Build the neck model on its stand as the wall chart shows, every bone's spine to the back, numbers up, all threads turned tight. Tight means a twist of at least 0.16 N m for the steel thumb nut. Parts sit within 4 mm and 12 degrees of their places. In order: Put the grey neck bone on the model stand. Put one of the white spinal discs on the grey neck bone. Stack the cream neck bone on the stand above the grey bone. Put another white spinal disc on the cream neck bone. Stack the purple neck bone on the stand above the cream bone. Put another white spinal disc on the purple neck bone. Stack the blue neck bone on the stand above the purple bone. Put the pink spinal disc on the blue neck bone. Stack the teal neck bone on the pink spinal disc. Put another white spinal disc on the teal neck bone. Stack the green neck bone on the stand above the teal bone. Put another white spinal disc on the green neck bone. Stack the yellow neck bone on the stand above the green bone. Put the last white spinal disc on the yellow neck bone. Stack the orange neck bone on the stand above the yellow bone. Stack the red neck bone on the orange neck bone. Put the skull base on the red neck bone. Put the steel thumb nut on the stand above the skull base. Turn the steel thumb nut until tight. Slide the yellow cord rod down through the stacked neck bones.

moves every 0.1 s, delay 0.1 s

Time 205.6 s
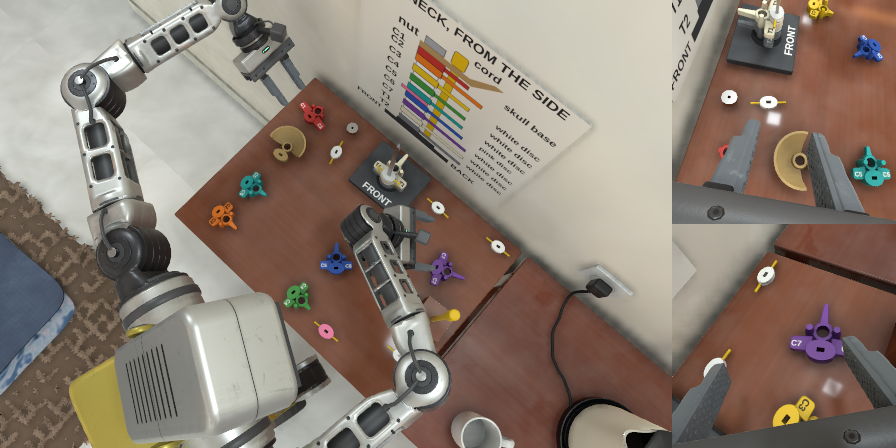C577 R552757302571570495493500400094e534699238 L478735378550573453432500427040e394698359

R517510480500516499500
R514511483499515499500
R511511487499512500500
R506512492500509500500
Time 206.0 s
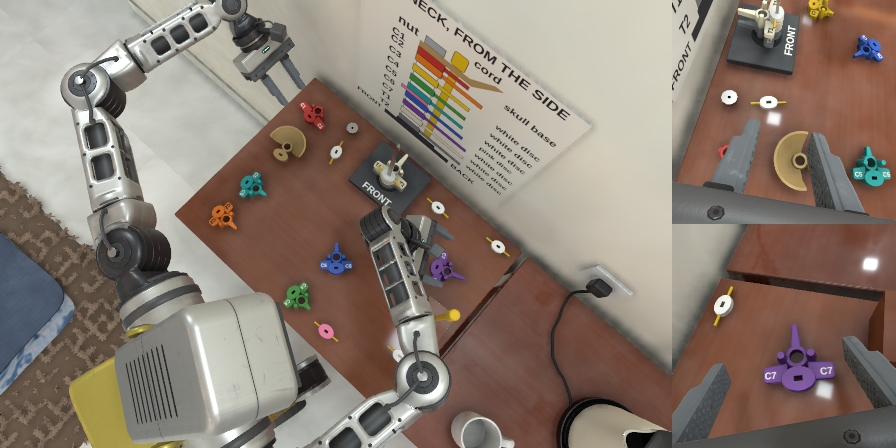C577 R560762293568570477468500405094e534703238 L478735378550573453432500427040e394698359

R502510496500507499500
R500506498500504500500
hold
hold
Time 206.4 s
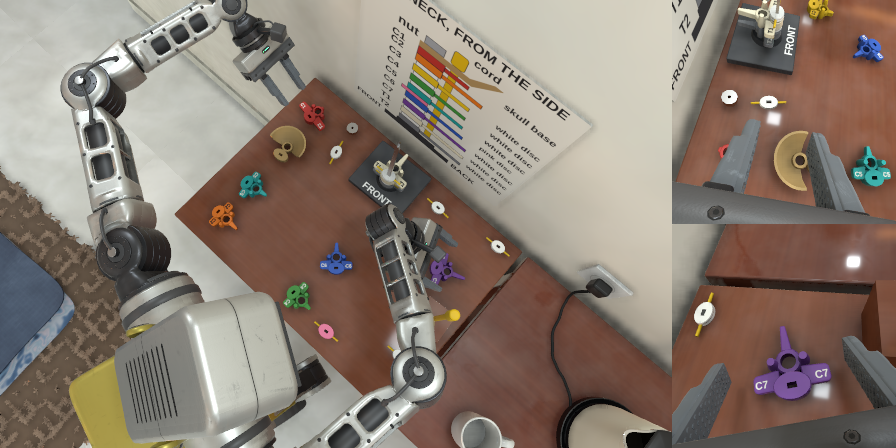C577 R560765292566570472462500408094e533706239 L478735378550573453432500427040e394698359

hold
R501512501
R502523501
R501526500
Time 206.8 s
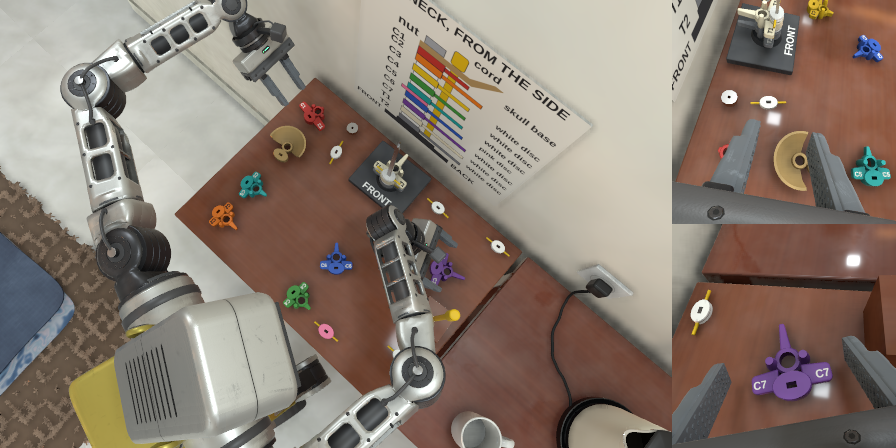C577 R561770292566570472462500408094e532709239 L478735378550573453432500427040e394698359

R500521500
R499515501
R500509500
R500505500
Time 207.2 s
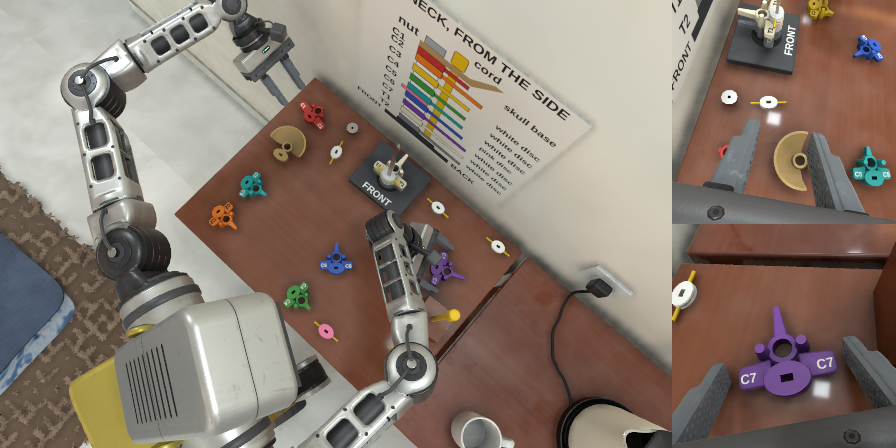C577 R561776292566570472462500408094e531712240 L478735378550573453432500427040e394698359

hold
hold
R500500500500499500471
hold
hold
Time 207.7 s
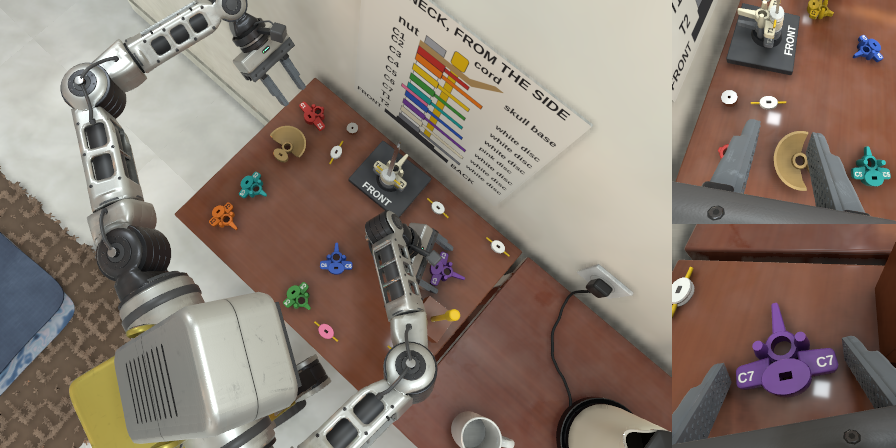C577 R561777292566570473462500407092e531713240 L478735378550573453432500427040e394698359

hold
R500498500
R500491500
R500482500
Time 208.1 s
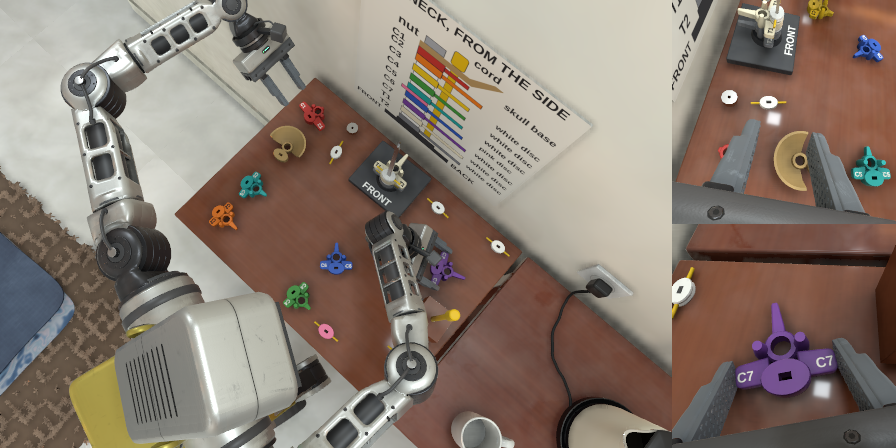C577 R561776292567570473463500407079e531713240 L478735378550573453432500427040e394698359

R500474502500497500500
R500469505500493500500
R500465512500489501500
R500462518500485501500
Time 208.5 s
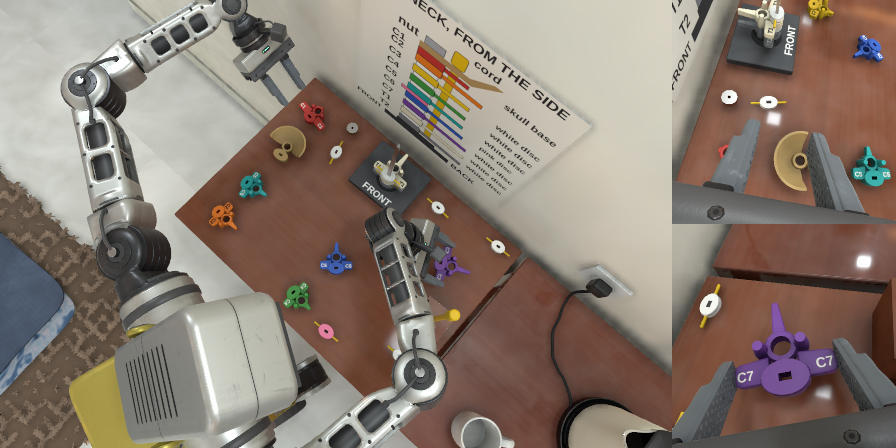C577 R561765294568570478470500405079e534706238 L478735378550573453432500427040e394698359

R498459524500483501500
R497458526500482500500
R495458528500481500500
R494459528500482500500
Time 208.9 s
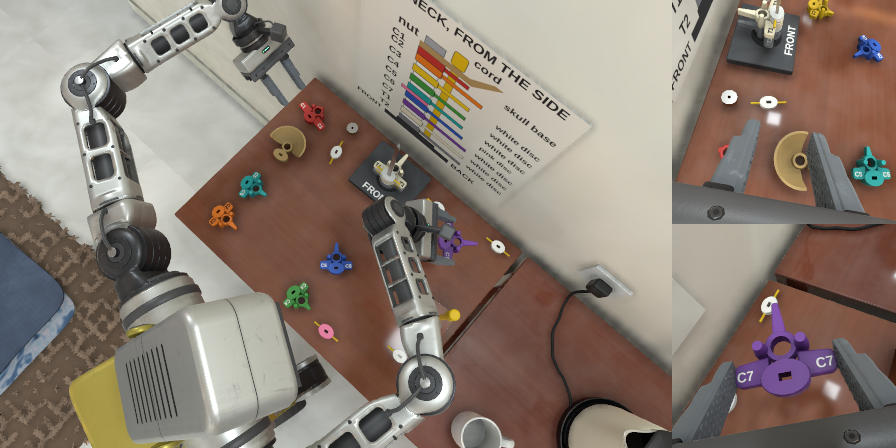C577 R560744306571571499499499400079e534693237 L478735378550573453432500427040e394698359

R492458528501482500500
R490458529501482499500
R488458528500482499500
R485459528500482499500
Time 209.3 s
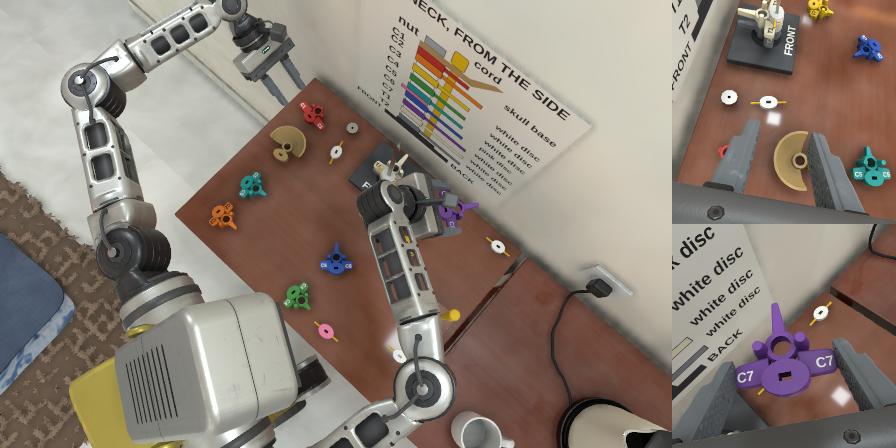C577 R555726318569570518526500403079e532684238 L478735377550573453432500427040e394698359

R483461528501481499500
R480463529501481499500
R477467530501482500500
R475472531500482500500
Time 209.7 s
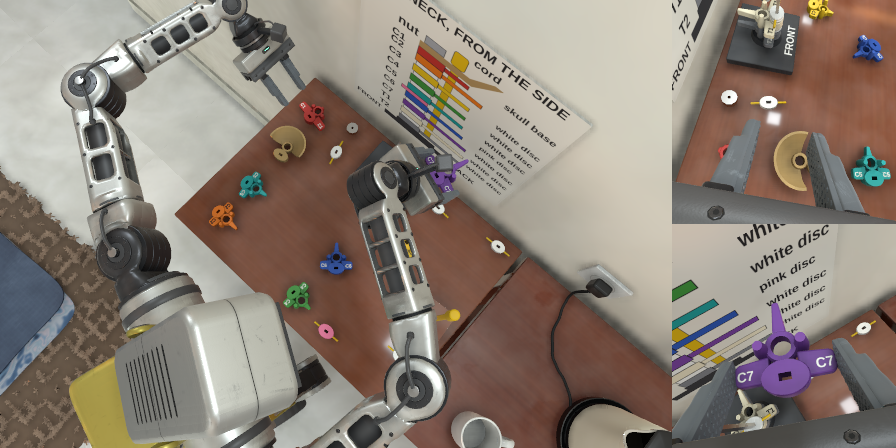C577 R546710331561570537552500414079e527678240 L478735377550573453432500427040e394698359

R474481530500483500500
R474490528501485500500
R478500523501487500500
R483507517500489500500
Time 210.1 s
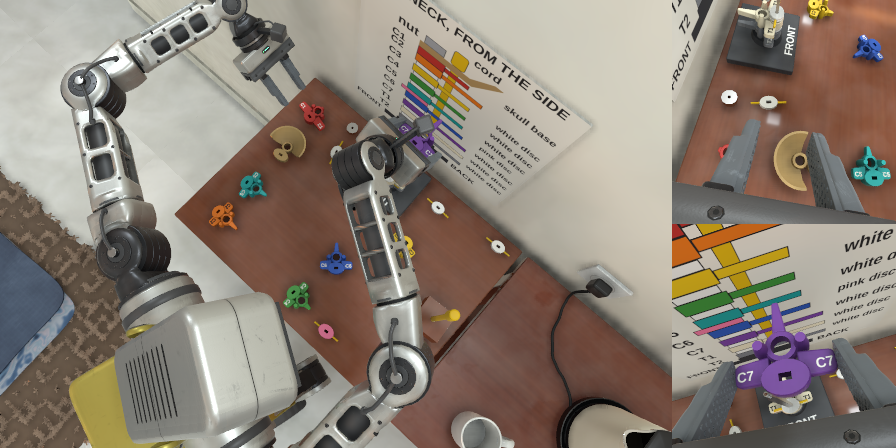C577 R536704342552569549569500427079e523677244 L478735378550573453432500427040e394698359

R489510510500492500500
R494510505500494500500
R498507502
R500502500
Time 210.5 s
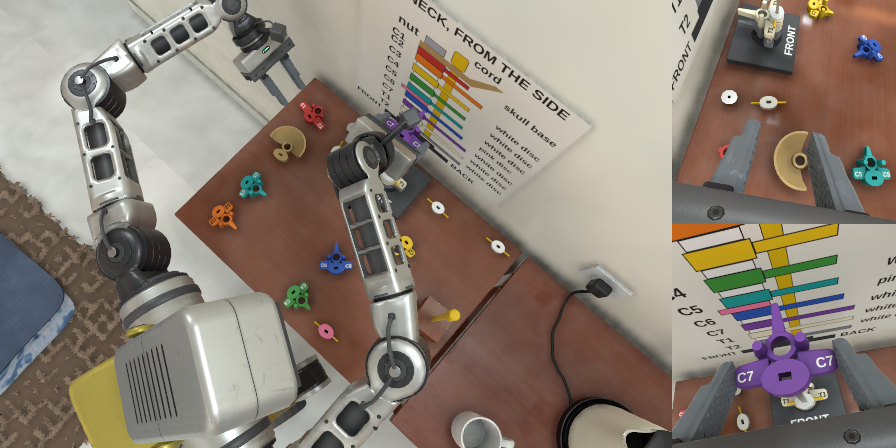C577 R532708346546570555577500436079e522679246 L478735378550573453432500427040e394698359

hold
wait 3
R500501500
R500503499
R500508499
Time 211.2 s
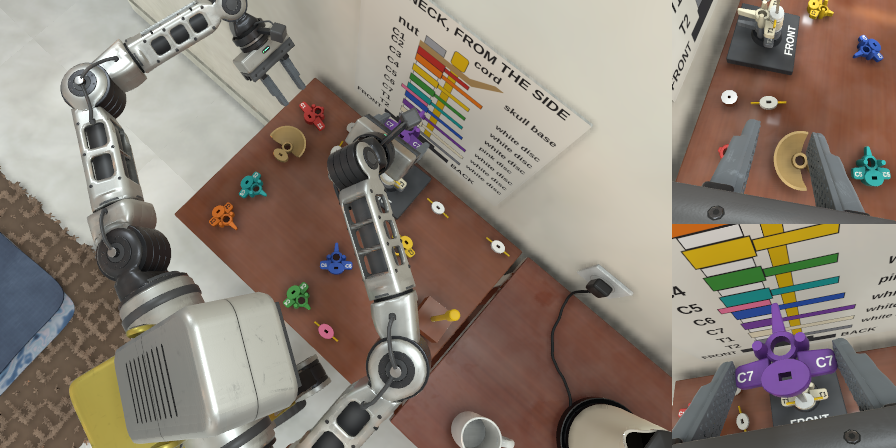C577 R532709346547569555576500435079e522680246 L478735378550573453432500427040e394698359

R500512499
R500515500
R500516500
R499519500
